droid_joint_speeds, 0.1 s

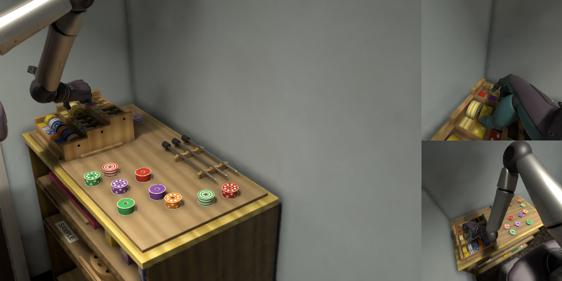R joints 2 69 32 121 -6 -64 1, 470 284 127, 25 56 -79, 94 6 34, 43, tips 15 7 124, 15 86 125, 6 43 73, -10 40 65, -22 40 56. Torso joints 721. Base. Camera -114 -1224 784, 54 70 -46, 79 -61 0

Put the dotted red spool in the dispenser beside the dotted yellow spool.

[0.11, -0.35, -0.02, 0.15, 0.22, 0.25, -0.07, 0.56, 0.000, 0.000, 0.000, 0.000, 0.000, 0.000, 0.000, 0.000, 0.000, 0.000, 0.001, 0.010, -0.001, 0.000, 0.015, 0.000, 0.000, 0.000, 0.00]
